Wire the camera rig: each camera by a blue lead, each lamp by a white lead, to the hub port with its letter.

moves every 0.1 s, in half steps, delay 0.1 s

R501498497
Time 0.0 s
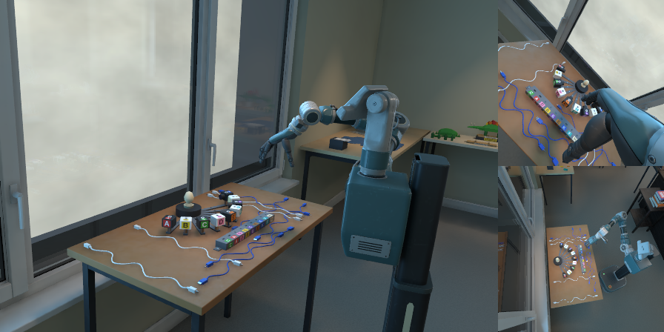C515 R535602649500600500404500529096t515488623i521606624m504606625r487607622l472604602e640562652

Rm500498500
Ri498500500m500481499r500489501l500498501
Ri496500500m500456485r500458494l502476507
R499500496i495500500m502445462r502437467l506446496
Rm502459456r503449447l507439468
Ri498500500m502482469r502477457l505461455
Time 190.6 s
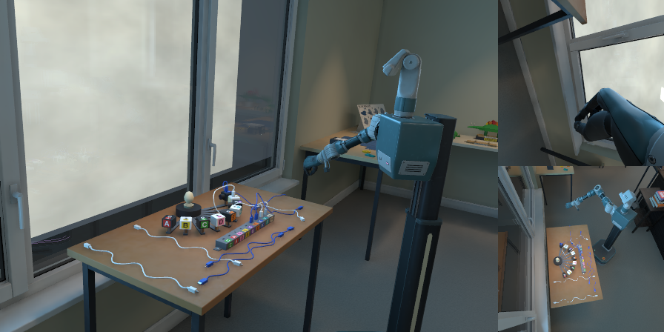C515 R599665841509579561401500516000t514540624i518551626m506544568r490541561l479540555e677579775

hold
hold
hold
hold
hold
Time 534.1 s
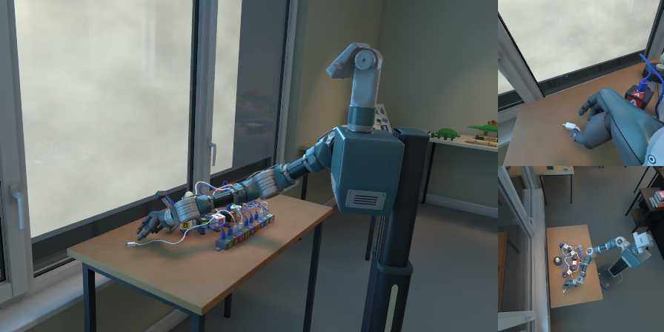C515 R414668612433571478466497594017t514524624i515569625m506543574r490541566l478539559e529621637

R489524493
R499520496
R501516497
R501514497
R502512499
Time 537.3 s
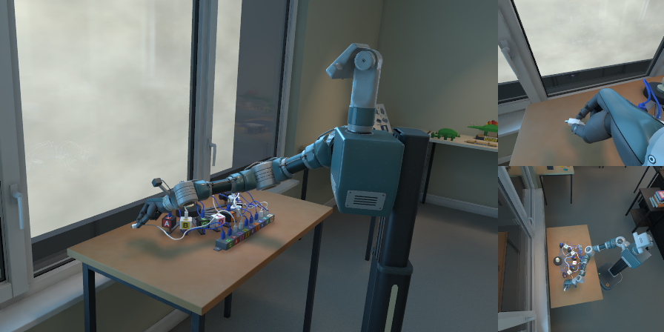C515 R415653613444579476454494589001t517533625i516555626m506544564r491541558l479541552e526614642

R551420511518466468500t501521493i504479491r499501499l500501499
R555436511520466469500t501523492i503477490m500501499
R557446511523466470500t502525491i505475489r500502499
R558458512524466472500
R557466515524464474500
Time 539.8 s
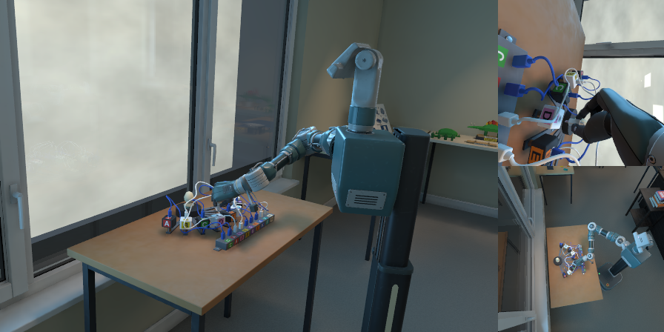C515 R482650653477568569405498470002t517533625i516555627m506545563r490543556l478542551e569586683

hold
hold
R506506498496498506500
R509512496492496512500
R509512496493496511500
R503506497
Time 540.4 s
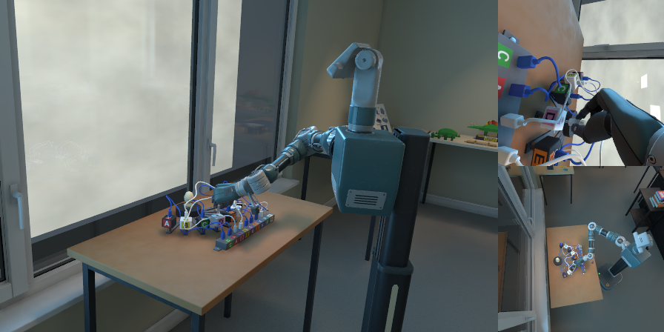C515 R482652653472569567406493468002t517533625i516555627m506545563r490543556l478542551e571586684

R497504499
R498502501
R498502501
R499500503
R498500501
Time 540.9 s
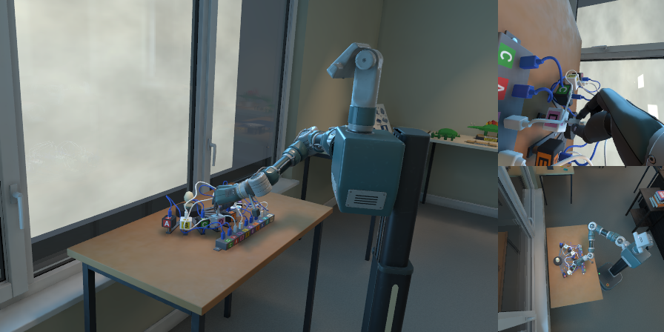C515 R482653653470569566406491467002t517533625i516555627m506545563r490543556l478542551e572586684

R498500501
R498500501
hold
R502500499
R503502497
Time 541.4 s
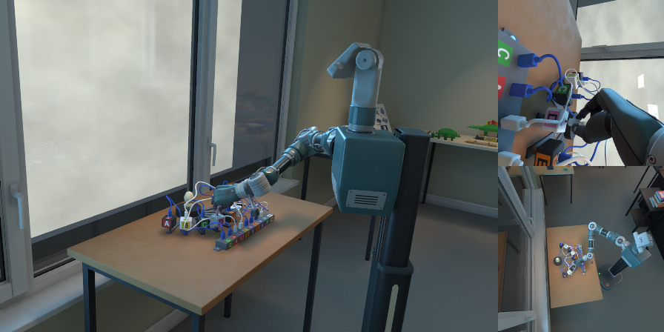C515 R481653654470569566406491467002t517533625i516555627m506545563r490543556l478542551e571586684

R505504496
hold
R503502497t502515495i503484494
Rt502517495i503482493
Rt503519494i504480492
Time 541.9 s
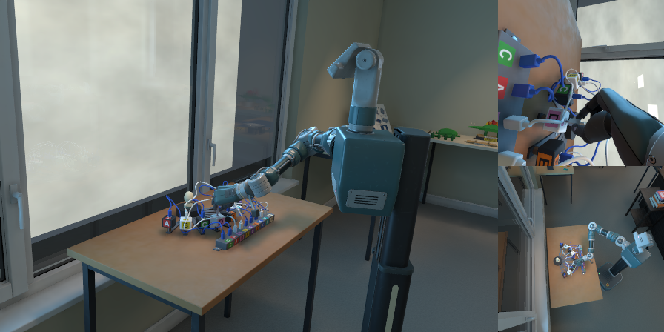C515 R482654653470569566406491467002t517533625i516555627m506545563r490543556l478542551e571587683

Rt503521493i504478491
Rt503524491i505476490
Rt503528489i505472487
R502504499t504532485i507468483
R504506500497500499500t504533485i507467482
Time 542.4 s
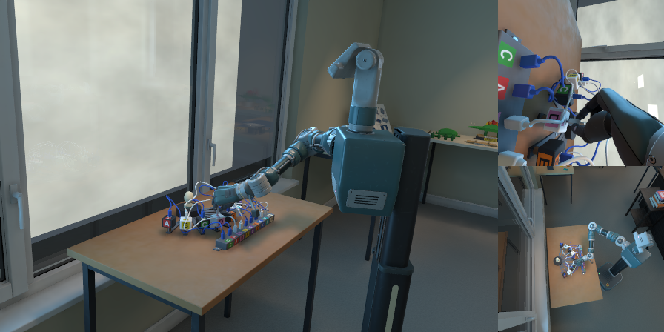C515 R482654653470569566406491467001t518534625i516555626m506545563r490543556l478542551e571587683

R505506502490500495500
R503504503480500492500
R501504504473500491500
R503504503471500490500
R503504503471500490500
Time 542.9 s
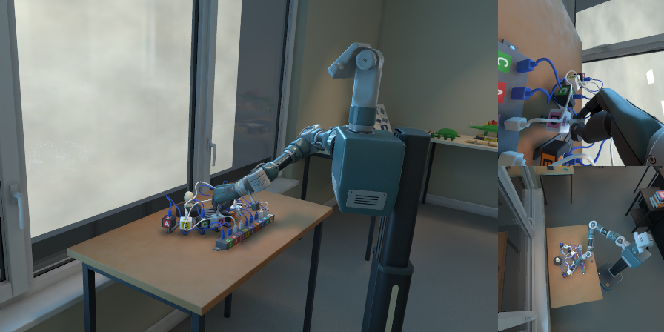C515 R482654653474579555406491468001t518534625i516555626m506545563r490543556l478542551e574584684

R503504501472500489500t501533485i507466482
R504508500482500492500
R506512498
R507514497
R508516499
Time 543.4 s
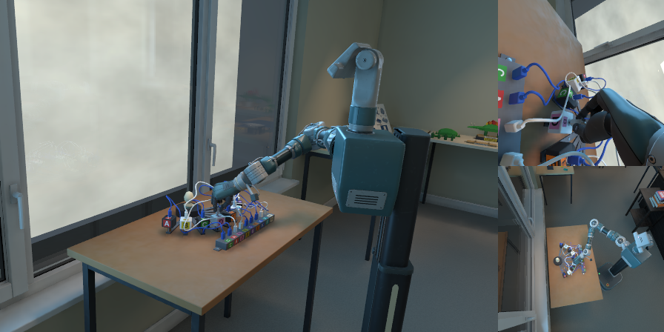C515 R482655654478588542405491470000t515535625i516555627m506545563r490543556l478542551e577581685

R507518502
R508518504
R510518503
R512520504
R513520501
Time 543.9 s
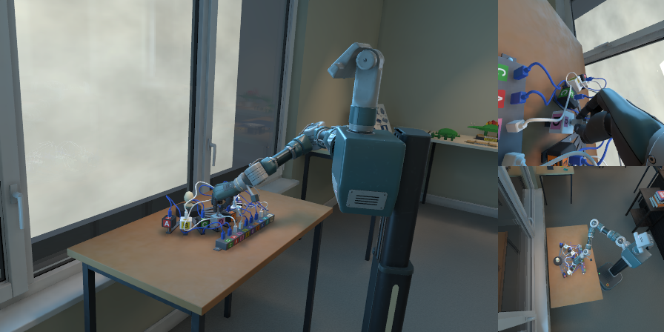C515 R482655654477588542405490469000t512536624i516556627m506545563r490543556l478542551e577581685

R512520498
R507520497
R504520499
R503518501
R502514506
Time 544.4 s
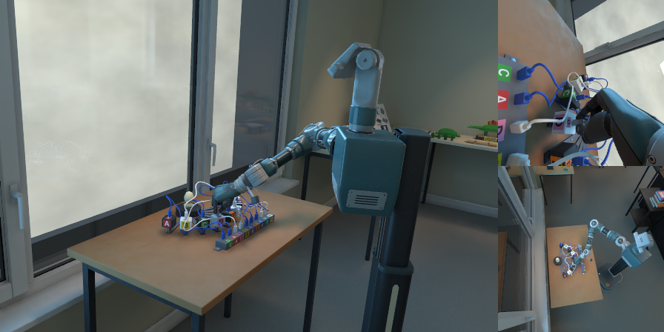C515 R482657653478588542405490469000t509537624i516556627m506545563r490543556l478542551e577581685

R505512507
R507512508
hold
R508512505
hold
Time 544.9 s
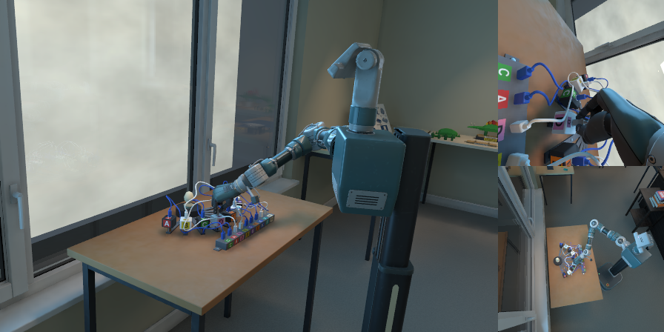C515 R482657653477588542405490469000t509537624i516556627m506545563r490543556l478542551e577581685

hold
R505506502
R502502499t509522491i505474488m500500502r500499502l500499501
R502500499t507505498i501494496m500499507r500499503l501499503
R502500499t506493501i499508499m500500507r500498508l501497506
R502498499t506492501i499510499m500499508r500498505l501498507
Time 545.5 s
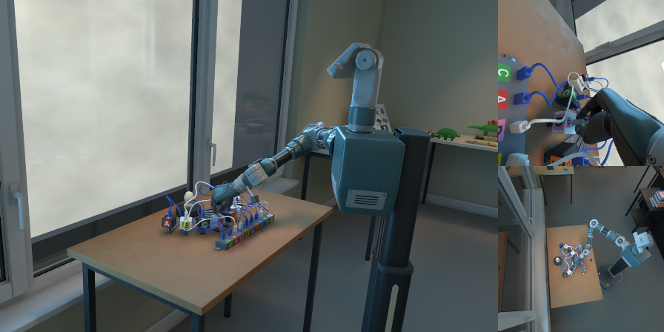C515 R482657653478588542405491470001t510535624i516557626m507544567r490542558l478541553e577581685

R501494497t505491501i499510499r500499504
R502490499494500496500t501496500m500499504r500500504
R501488502488500492500i500501500r500500505l500500501
R497486503483500489500t499501500r500500505l500500501
R497484503483500489500r500500504
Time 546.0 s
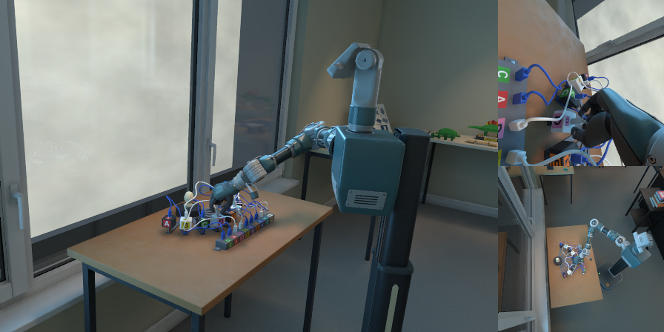C515 R482655654482591537405494470013t516527624i515567625m507543574r490540567l479539559e578580685

R499484503483498489500r500500499
R500486504483498489500
R500486504483500489500
R499486503486500490500m499501500
R500490500491500493500
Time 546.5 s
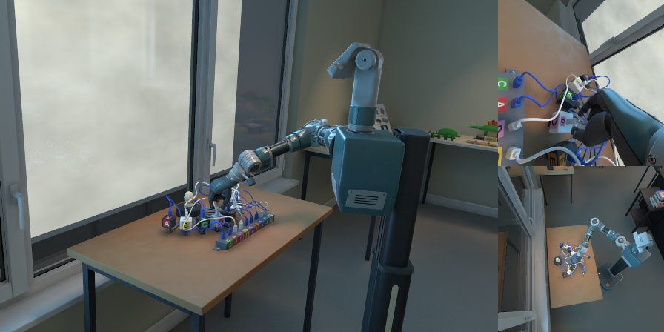C515 R482652655492597522405499470012t515528625i515566625m507543574r490540567l479539560e579578686

R500496500497500497500
Rm500500501
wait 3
R503500497
hold
R503500497
hold
hold
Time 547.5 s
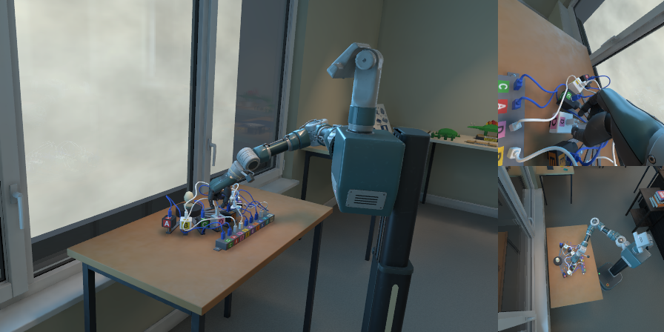C515 R482651655494598520405500470012t515528625i515566625m506543575r490540567l479539560e579577686

R501498497t500503500i500498500
R501496497t500505500i500496500
Rt500505500i500496500
R501498497t500505500i500496500
R501500497t500505500i500495500
R501502497t499505500
Rt500503500i501495500
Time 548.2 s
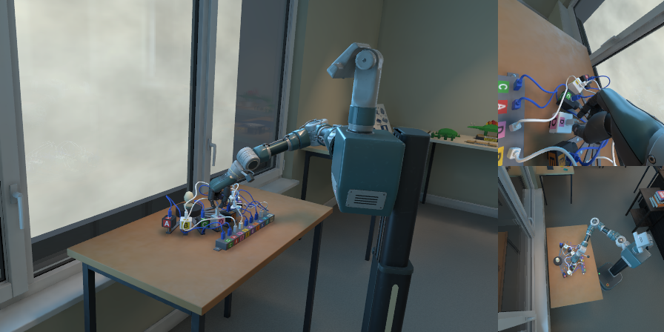C515 R482651655494598520405500470003t515535625i516561625m506544575r490540567l479539560e578577686

R503502497t501513496i502488496m500500498r500500498l500500499
R503504497t500501500i500498500m500500499r500500499l501500500
R504506499
R506508498t501504499i501496499
R504510499t501508498i501493498m500500497r500500497l500500498
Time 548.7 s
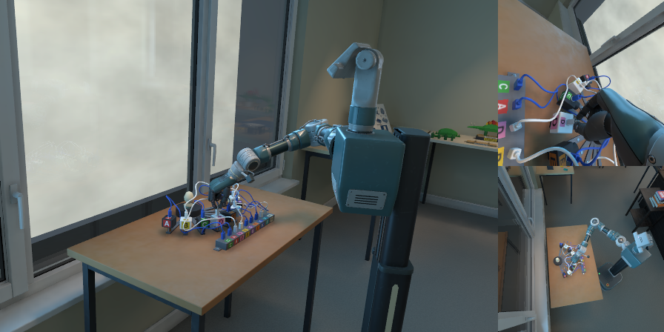C515 R482652654494598520405500470000t515537625i516557626m506544574r490540566l479539559e578578686

R504510499t500503499i500498499
R504510499t501503499i500497499m500500497l500500498
R504514499i500498499l500501499
R504516499t501505499i501495499
Rt501508498i501493498m500500498r500501498l500501498
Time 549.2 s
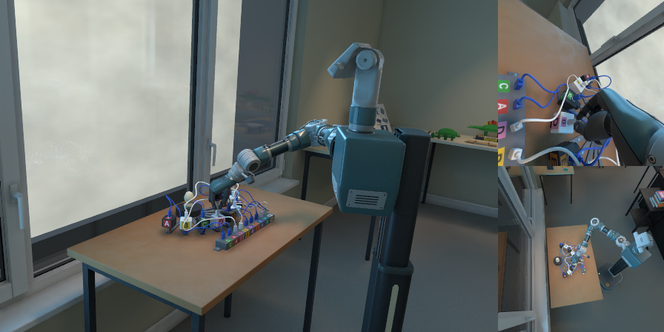C515 R482653654493598520405499470000t514538624i516556625m506544571r490540563l479539557e578578686

R504516500t502508498
R503516503
Rm500500499r500500499l500500499
Ri501493498m500500498r500501498l500500498
R508516504i501494498m500500497
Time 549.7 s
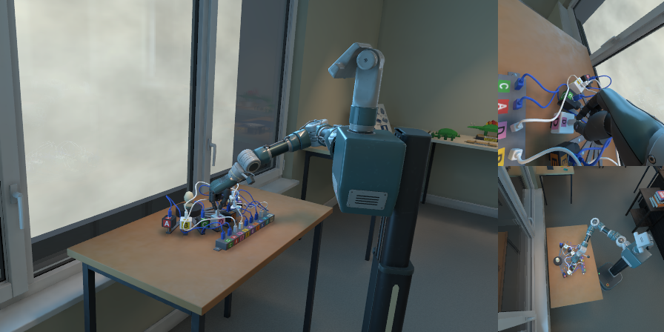C515 R482653654493598520405499470000t514538624i516556625m506544569r490541561l478540555e578578686

R507516502t502506498i501495498r499501498
R506516498i501496499
R505516496t502505499m500500501r499500500
R501516497t502507498i501493498m500500501r500500501l501500501
R499516498
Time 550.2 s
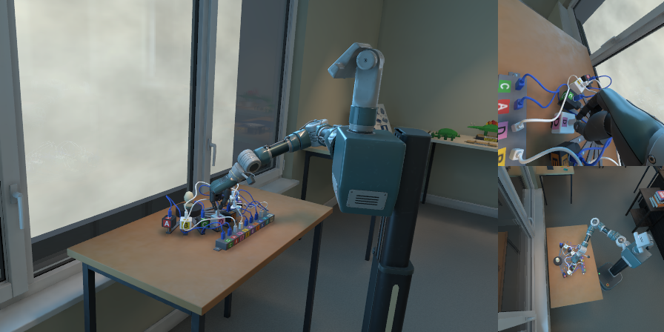C515 R482653654493598520405499470000t514538624i516556625m506544567r489542559l478540553e578578686

R498516501
R501516504
hold
R503516503t501509498m500500499r500500499l500500499
Rt501510497i501492498
Rt502511497i502491497m500500498r500500498l500501498
hold
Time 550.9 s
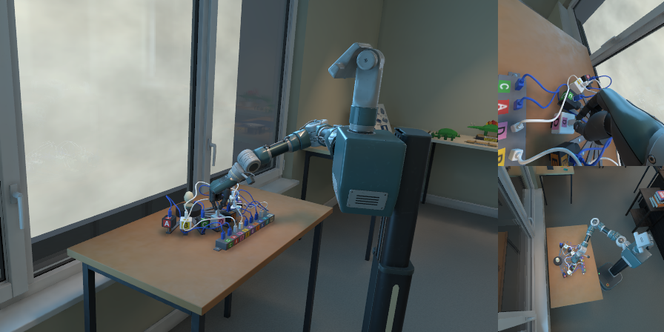C515 R482653654493598520405499470000t514538624i516555625m506544566r490542559l478540553e578578686

Rt502508498i501494498m500500498r500501498
Rt501506498i500496499m500500499r500500499
R504516500t501505498i500497499m500500501r500500501l500500501
Rt501504499i500498499m500500503r500499502l501499502
R503514501m500500502
R502506499t501499500i500502500m500499503r500500502l501499502
R501502497t501492500i499508500m500499505r500500504l500499504
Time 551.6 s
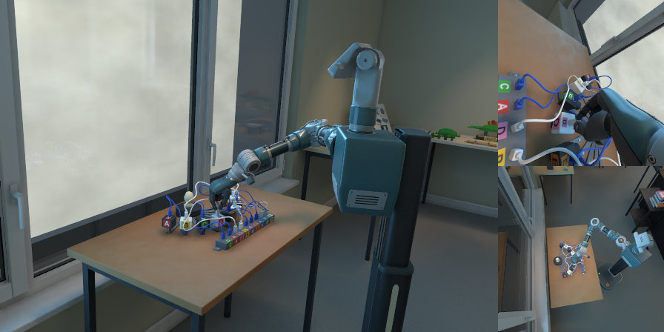C515 R482653654493598520405499470000t514538624i516556625m506544567r490542559l479540554e578578686

R501500497t501489500i499511500m500501504l500499503
R501498497t501489500i499511500m500501504r500500503
Rt500494500m500500503r500500502l500500502
R502484495t500498500i500502500m500500504r500500502
R504460492m500500504
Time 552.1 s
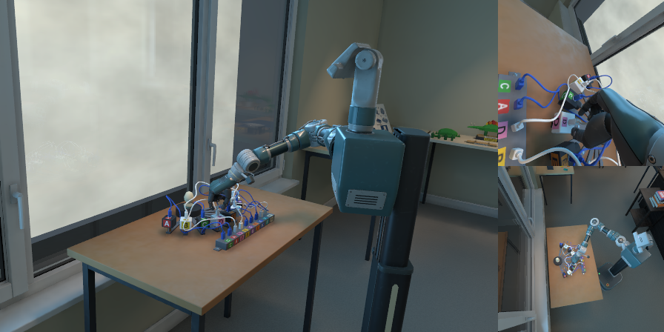C515 R482653654494598520405500470015t515526624i515568625m506544573r490541564l478539558e578578686

R505432490500498500500r500499501l501500501
R507406485500494500500i500499500m499500500r500499501
R510398471500486500500m500500499
R523418447500470500500m500500498
R534450419500456500500
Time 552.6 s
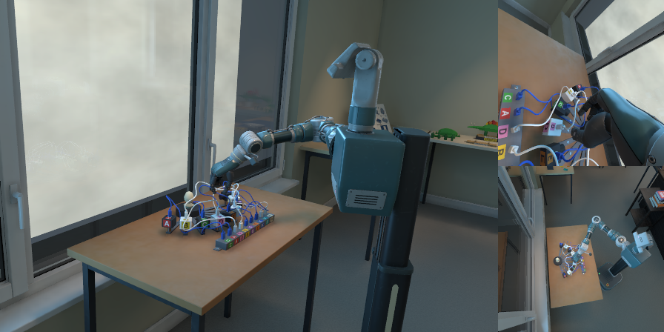C515 R484632649492598519407500463015t515526624i515568625m506544575r490541566l479539559e582574686

R542482397500448500500
R545512385499448498500
R544550390499450498500
R538580407500454500500e467514497
R526600437500466500500e469518497
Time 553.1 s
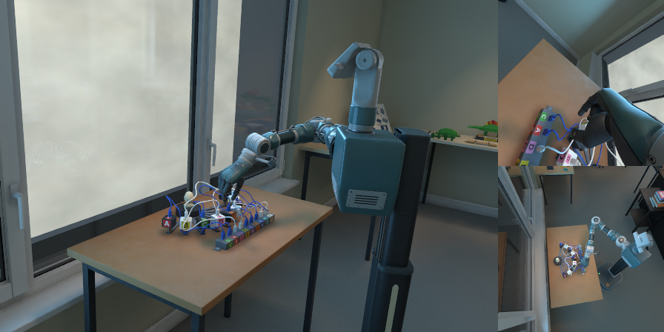C515 R494635623485598514433500426015t515526624i515567625m506544574r490541566l479539559e580575686

R515600465500478500500e473526495
R511592483499488498500
R503568497498494501500
R491540505
R485518510
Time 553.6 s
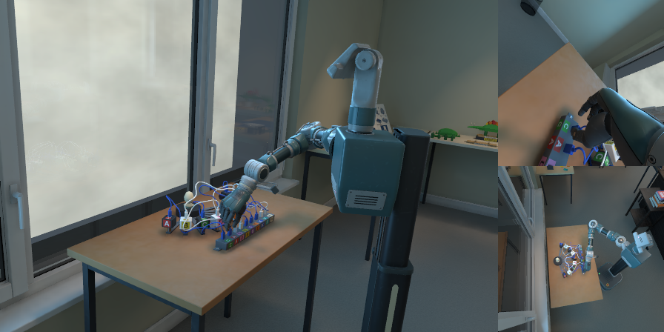C515 R497657617483598511445500416015t515526624i515567625m506544574r490541566l479539559e573581685

R481510511
R479510512
R481510511
R485508510
hold
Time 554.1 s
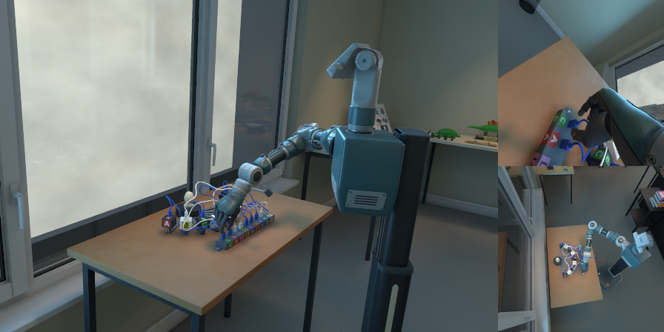C515 R491660621483598511445499417015t515526624i515567625m506544574r490541566l479539559e570582684

hold
R501498497
hold
Rt500504500i500498500
R499498496t500505500i500497500
R499496496t500505500
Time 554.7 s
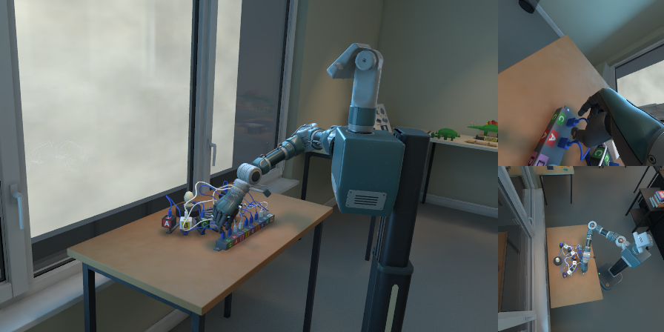C515 R490660621482598511445499417012t515528624i516567625m506544574r490541566l479539559e570583684

R499498496t500504500i500497500
Rt500504500i500497500
Rt500504500i500497500
R504502499t500504500i500497500
R504504500t500504500i500497500
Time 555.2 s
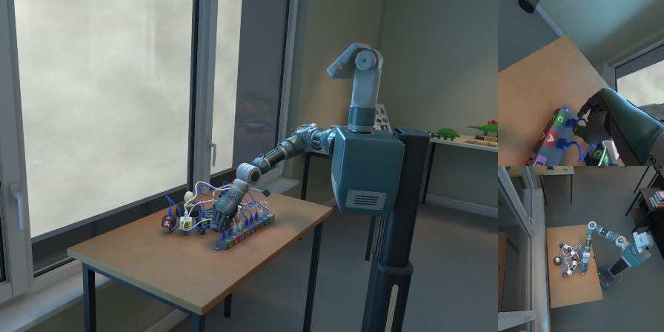C515 R490660621482598511445499417004t515535624i516562625m506544574r490541566l479539559e569583684

R507504502i500497500
R509504501i500496500
R509506501i500496500
R506508500t500504499i500497499
R506510500502498499500t502519493i503483493m500500498r500500498l500500498
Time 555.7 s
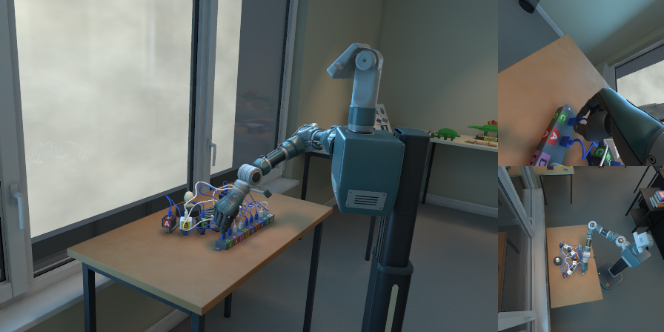C515 R491661622482598511445499417000t515538624i516558626m506544574r490541566l479539559e570583684

R504512500t504531485i506471485m500500497r500500497
R504514500501500497500t504532483i506469484m500500497l501500497
R504516500t504531484i506470484m500500497r500500497
R505518502t504529485i506471485m500500497r500500497l501501498
R505520502t504527486i506473486m500500497l500500498
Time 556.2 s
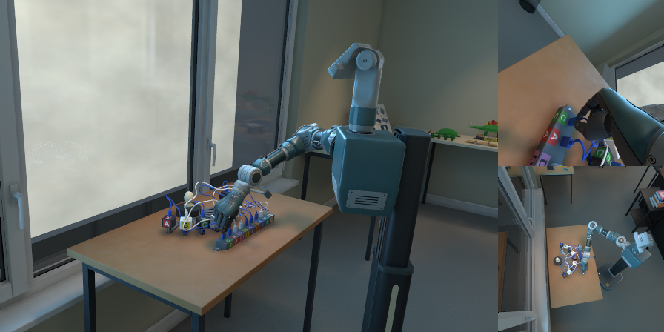C515 R491662622481598511445499416000t515541623i516557625m506544570r490540562l479539556e570583684

R505522502t503525488i505474488m500500497r500500497l500500498
R503522503t503524489i505476489m500500497l500500498
Rt503523489m500500497r500501497l500501498
R504522505t503522490i504478490m500500497l500501498
R506522504m500500497
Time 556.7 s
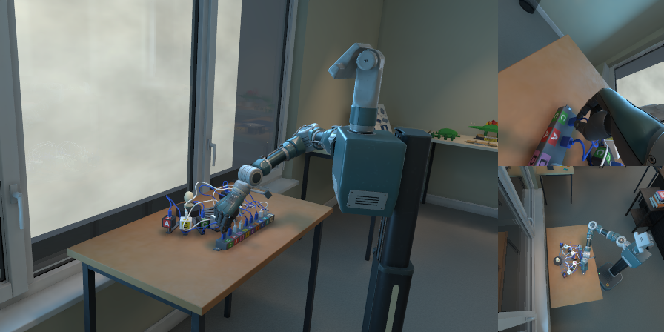C515 R491662622481598510446498416000t515541623i516557625m507544566r490541558l479540553e570583684

R508522504t503521491r499501498l500501499
R511522500m500501498l500501499
R509522496t502522490
R507522495
R505522496t502523489i503477489r500501500
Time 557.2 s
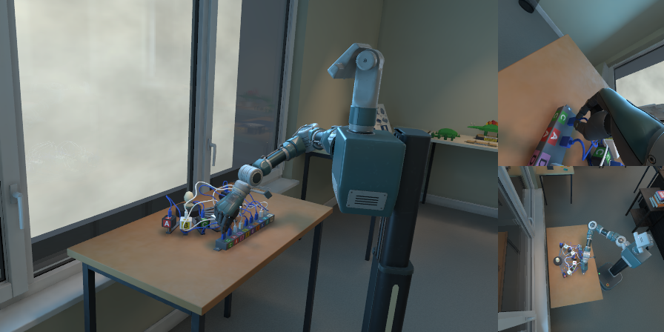C515 R491662622481598511445498416000t516541623i517557625m507545562r490542556l478541551e570583684

R504522499
Rt502524489i503476489
R504522500t503526488i504475488
R507522502i504474487
Rt503526488i504475488
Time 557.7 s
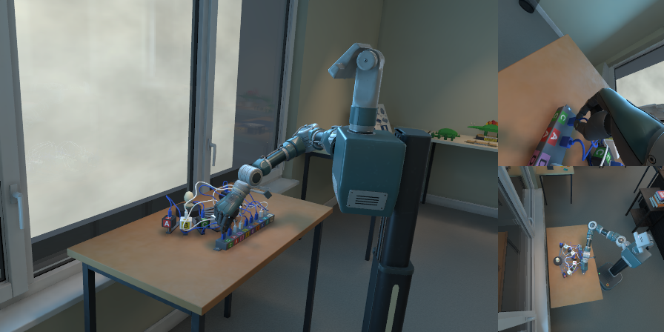C515 R491662622481598511445499416000t515541623i516557625m507545562r490543556l478541551e570583684

hold
Rt503525489i505476489
hold
R504522500t503524489
R504518500t503522490i504478490m500500501
R502508499t501510495i502488495m500499504r500499502l500499501
R499502498t500494499i500502499m500497506r500498507l501498506
R500500496t500486501i499509501m500499509r500498509l501498505
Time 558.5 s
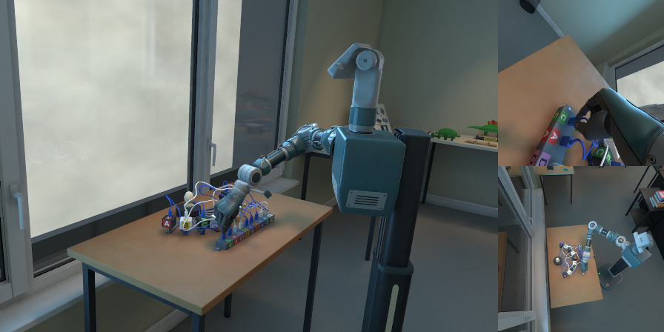C515 R491662622482598511445499416000t515541623i516557625m507544565r490542557l478541552e570583684

R501498497t500485501i499510501l500499503
R501496497t500488502i498511502m500500505r500500504l500500502
R503486497t500496500i499504500m500500502
R505466496t500501500i499500500m499500502
R507440495i500498500l500500502
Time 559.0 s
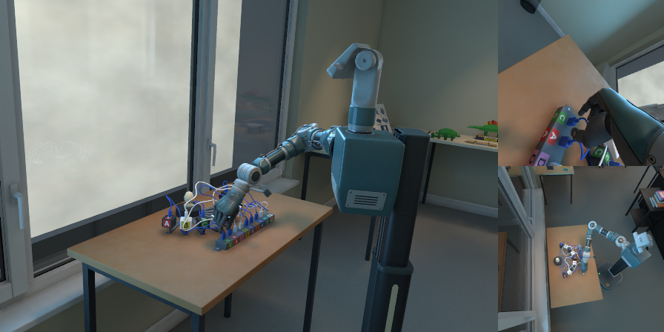C515 R491660622483598511445500416015t515526624i515568626m507543573r490540566l478539558e570583684

R511416494t500501500
R515396501
R526388514500502500500l501500501
R546400532
R575436551
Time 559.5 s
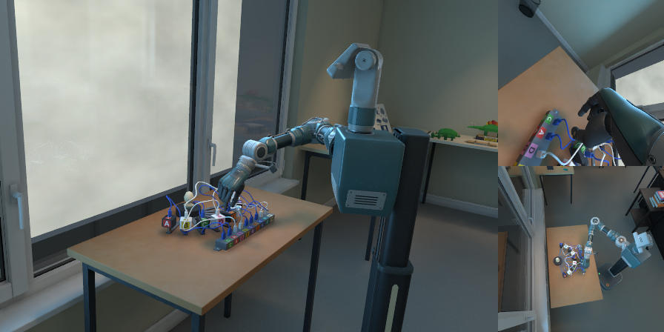C515 R495635624482598512445500417013t515527624i515567626m506543574r490540566l479539559e578576686

R595474567
R603498575499502498500e638458480
R594506585e630464471
R573510599500502500500e601478467
R553522608e575490472
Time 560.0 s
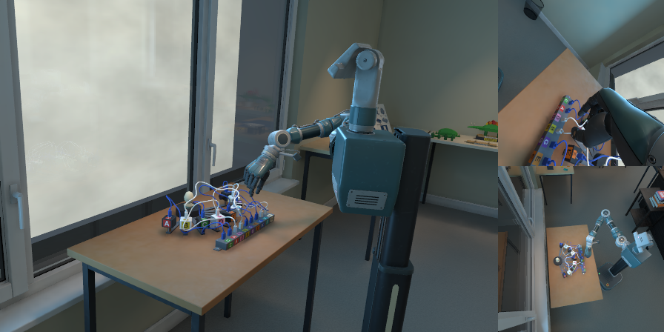C515 R518631644483598511444500417013t515527624i515567626m506543574r490540566l479539560e611565683

R539546605
R532570591
R526586563501502497500
R519588533
R509578512502500499500
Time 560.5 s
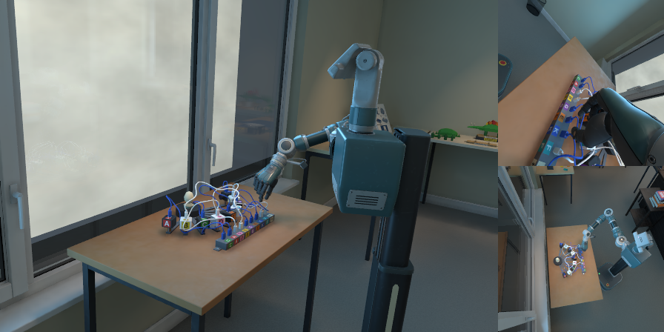C515 R527647667483598511442500418013t515527624i515567626m506543574r490540566l479539560e621564679

R500560504
R489536506
R482516509
R481508511
R481510511
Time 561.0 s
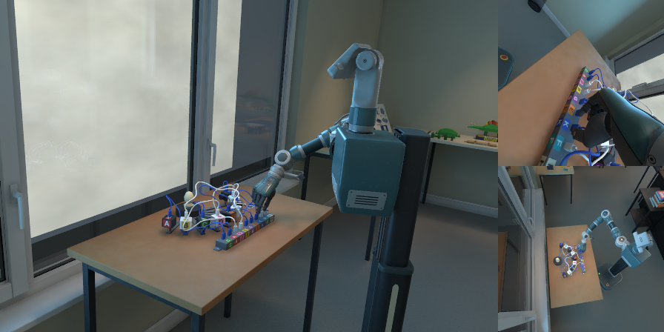C515 R525658670483598512442500418013t515527624i515567626m506543574r490540566l479539560e614567682

R481510511
R483508511
hold
R497500499
hold
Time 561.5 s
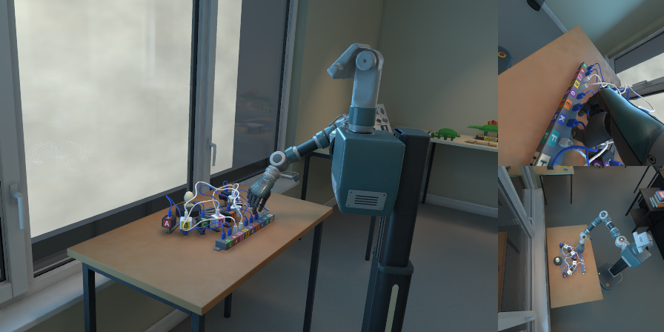C515 R521660672483598512442500418013t515527624i515567626m506543574r490540566l479539560e609569684

R501498497
R500498500t500504500i501494500
R499498503
R499498503t500504500i501493499
Rt499504500i500493499
R500500500t500503500i500495500
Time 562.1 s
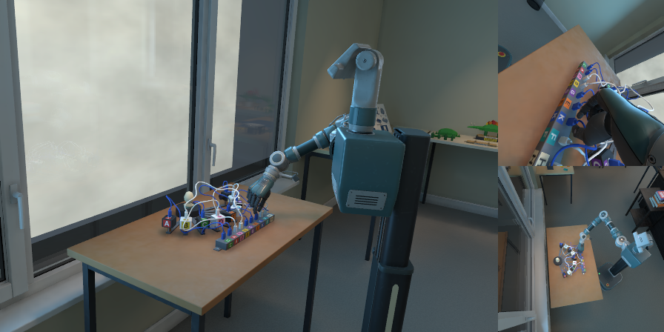C515 R521660673483598512442500418005t515531624i516560625m506544574r490540566l479539560e609569684

Rt500504500
R501502497t500504500
Rt500501500i500497499
R503504497t501511496i502486495m500500498r500500498l500500498
R505506496t500501500i500498500m501500500r500500499l500499500
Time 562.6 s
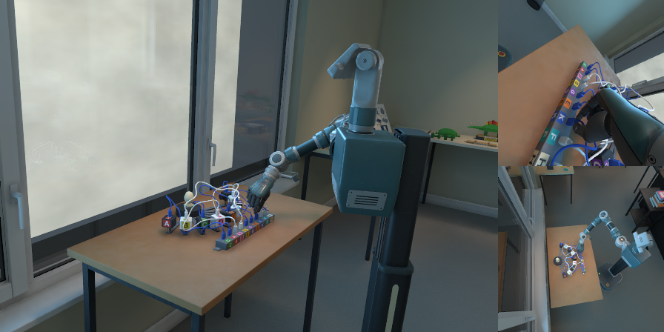C515 R521661673483598512442500418000t515536624i516556626m506544574r490540566l479539560e609569684

R507508495t501508498i502491497m500500499r500500499l500500499
R507510495t502517494i503483493m500500497r500500497l500500498
R506512498t502521492i504480491l501500497
R504516499t502517494i503484493m500500497r500500497l501501497
R503518501t502514495i503486494m500500497r500500497l501501498
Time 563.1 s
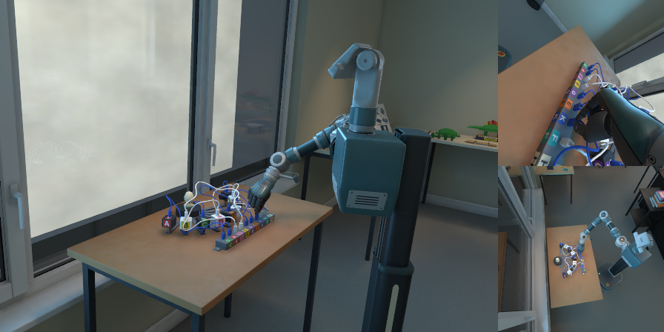C515 R521661673482598512442499418000t515538624i516554625m506544571r490540563l479539557e609569684

R504520500t501511496i502488495m500500497l500501498
R504522500t501509497i502489496m500500497r500500497l500500498
R506524500t501510497i502488496m500500497l500500498
R504524500t502513495i503485494m500500497r500501497l500501498
R503524501t502514495i503484494m500500497l500501498
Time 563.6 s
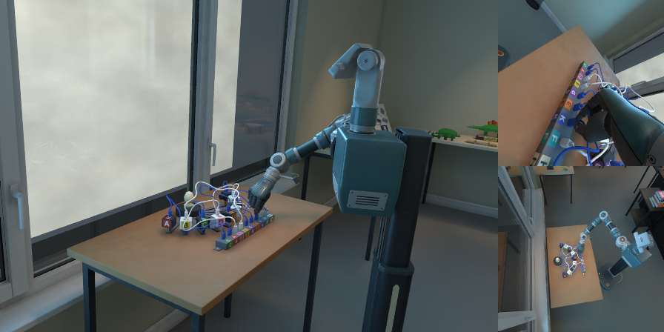C515 R521661673481598512442499418000t515538623i517555625m506544566r490540559l479540553e608569684

R503524503m500500497
R506524504t501515495m500501498r500501499l500501499
R510524503
R511526500t501514495r500501499
R510526498t501512496i501486494r499501499
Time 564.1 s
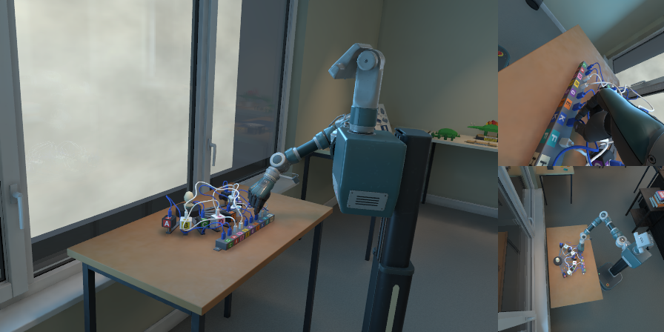C515 R521661673481598511442499418000t515539623i518555626m506545563r490542557l478542551e608569684

R509526496t501510497i501488496
R507524495t501508497i501489496
R503524497
R502524499t502507498i502491497
Rt502509498i502490497
